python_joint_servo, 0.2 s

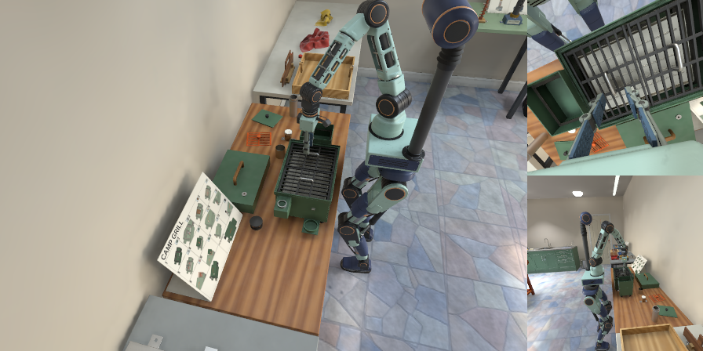R joints 33 23 63 129 -30 45 58, 353 130 246, -1 -1 -100, 13 99 -1, 45. Torso joints 397. Base. Camera 216 1275 1304, 20 -65 -74, -97 -25 -5
arm.servo_j([0.580, 0.399, 1.099, 2.260, -0.520, 0.780, 1.004])
arm.gripper.move(0.045)
torso.move(0.397)
base.move(0.000, 0.000, 0.000)

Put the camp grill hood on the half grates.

arm.servo_j([0.466, 0.465, 0.992, 2.112, -0.524, 0.851, 1.180])
arm.gripper.move(0.052)
